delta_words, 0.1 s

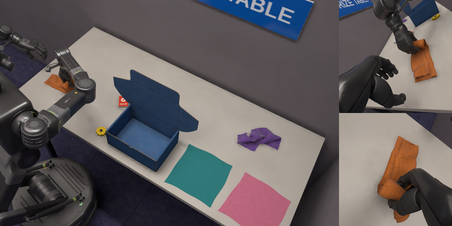R -499 1457 1243, 39 85 -35, -63 52 57, 14, tips 16 32 124, 21 60 125, 4 61 126, -13 56 122, -27 57 109. L -689 1390 1385, 34 94 -6, -93 34 16, 50, tips 15 -14 125, 21 -79 125, 4 -80 125, -12 -80 122, -27 -82 109. Base. Camera 2297, 3 81 59, 100 -4 0

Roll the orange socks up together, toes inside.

R left 4 down 1 away 2 tipnear 3 ccw 2 tipright 4 close 3t500502500i500498500m500500500r500500500l500500500 L right 0 open 1t500500500i500500500r500500500l500500500 B500500500
